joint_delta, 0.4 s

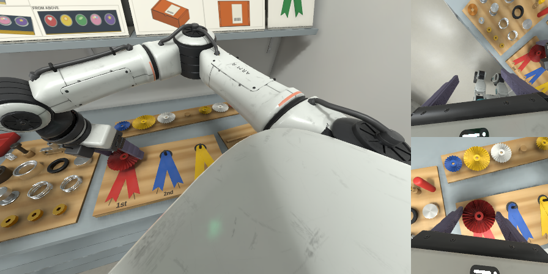R joints 102 17 -98 94 85 -100 133, 491 -111 64, 20 -32 -93, -85 -53 0, 99. L joints 132 44 -99 103 -55 103 -102, 382 198 248, 0 0 -100, 30 -95 0, 128. Torso joints 285. Base. Head -52 46. Camera 120 -63 415, 43 -55 -72, -78 -62 0

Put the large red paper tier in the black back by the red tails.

R498502499502496504496496 B500500500 E500500
